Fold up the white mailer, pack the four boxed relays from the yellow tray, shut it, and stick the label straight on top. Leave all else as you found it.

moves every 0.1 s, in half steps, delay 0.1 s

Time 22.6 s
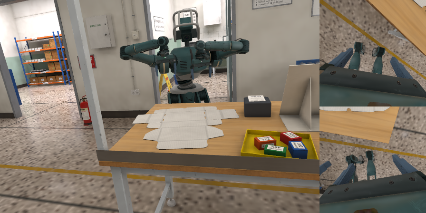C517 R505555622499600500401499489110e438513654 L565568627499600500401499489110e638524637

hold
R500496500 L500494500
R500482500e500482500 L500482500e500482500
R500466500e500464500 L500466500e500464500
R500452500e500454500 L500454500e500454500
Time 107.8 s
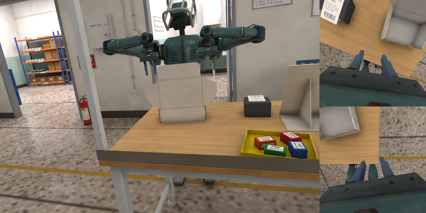C517 R481548590499600492400500508041e416501631 L566547569498597475400500509051e641506586

B500502491
B500505480
R500500500 B500508469
B500510460
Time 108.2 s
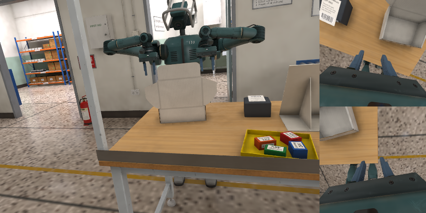C517 R479548592499600492401500512041e416501634 L563547568497597475401500513051e639506583

B500512451
B501514443
B501516436
B501517430
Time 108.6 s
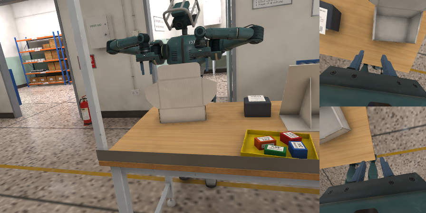C517 R473548602498600492404500527041e417501651 L553547565493597475404500528051e631506569

B501518424
L500500502 B501519421
B501519419
B501519419
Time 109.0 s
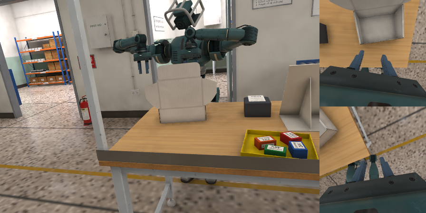C517 R468548617496600493412500548041e424501678 L536547563488597478413500549051e614506550

B501520419
B501519421
B501518424
B501517429
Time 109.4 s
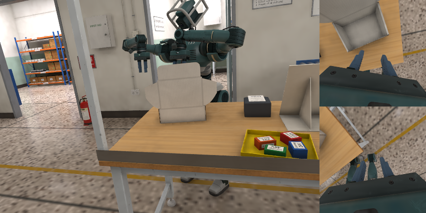C517 R466548634494600494426500568041e438501704 L520547566483597481427500568051e592506535

B501516435
B501514443
B500512451
B500510460
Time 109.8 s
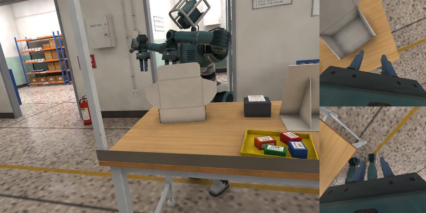C517 R467548648493600495440500580041e453501722 L507547570480597485440500580051e572506526

B500507469
B500505479
B500502490
hold
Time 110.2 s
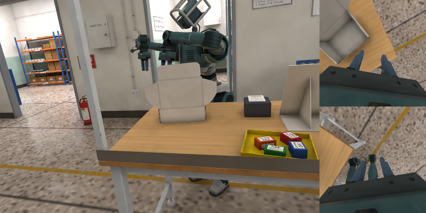C517 R468548654493600495447500585041e462501730 L502547573479597486447500585051e561506523

hold
hold
hold
L534498470502488500497
L568496442504476501495
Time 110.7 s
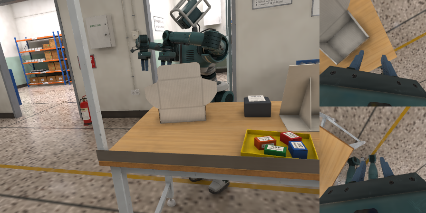C517 R468548654493600496447500585041e462501730 L502547573478597486447500585051e560506523

L585494429504470501500
L585494429504470499500
L581494430504470499500
L583494431504470499495
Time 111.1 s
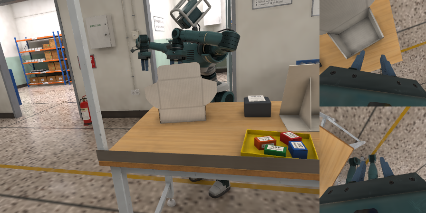C517 R468548654493600496447500585041e462501730 L516546562480597485434498575046e583509519

L583496429504470499500
L583496429504470499500
L583496431504468499500
L583494431504468499495
